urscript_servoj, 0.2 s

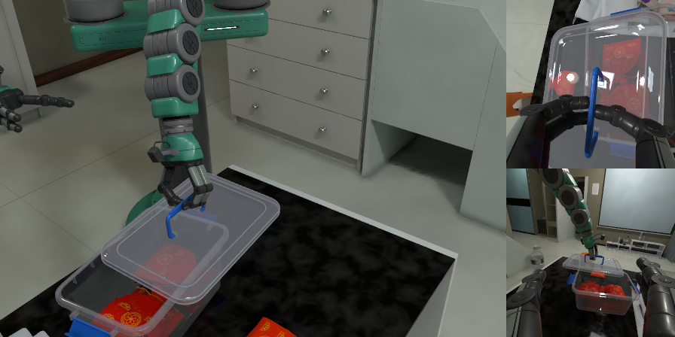R joints 30 21 24 26 46 24 -83, 577 -294 808, 56 82 -10, 83 -54 15, 126, tips 0 -75 146, 12 74 147, -12 74 147. L joints 9 23 -24 14 -1 9 88, 808 -16 675, 44 -1 -90, -60 -75 -29, 1, tips 0 11 128, 12 -7 130, -12 -6 131. Camera 1625 -3 1273, -84 12 -53, 17 98 -4
servoj([0.5182, 0.3668, 0.4147, 0.4586, 0.8074, 0.4208, -1.4437]) # right
rq_move(0) # right
set_thumb([0.000, -0.075, 0.146]) # right
set_index([0.012, 0.074, 0.147]) # right
set_middle([-0.012, 0.074, 0.147]) # right
servoj([0.1616, 0.4020, -0.4125, 0.2411, -0.0187, 0.1629, 1.5364]) # left
rq_move(254) # left
set_thumb([0.000, 0.011, 0.128]) # left
set_index([0.012, -0.007, 0.130]) # left
set_middle([-0.012, -0.006, 0.131]) # left

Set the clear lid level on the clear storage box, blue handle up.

servoj([0.1065, 0.4362, -0.4062, 0.1972, -0.2004, 0.2042, 1.7309]) # left
rq_move(255) # left
set_thumb([0.000, 0.000, 0.122]) # left
set_index([0.012, 0.004, 0.122]) # left
set_middle([-0.012, 0.005, 0.124]) # left
